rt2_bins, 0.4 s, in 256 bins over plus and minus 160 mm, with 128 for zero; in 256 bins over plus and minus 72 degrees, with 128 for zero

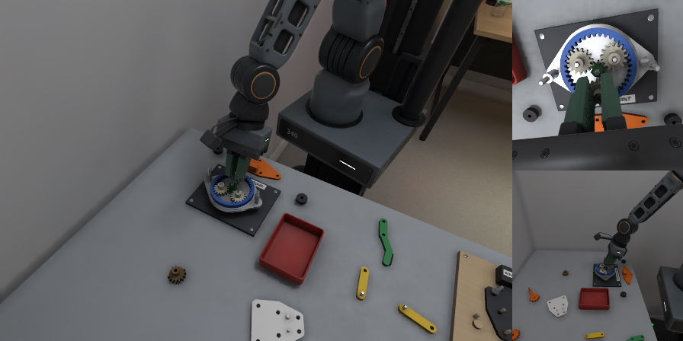R 434 -19 87, 33 8 -94, 25 -97 0, 11. Base. Camera 758 279 566, -54 -41 -74, -65 76 5

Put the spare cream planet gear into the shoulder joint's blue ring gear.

0 128 128 120 128 128 128 238 128 128 128
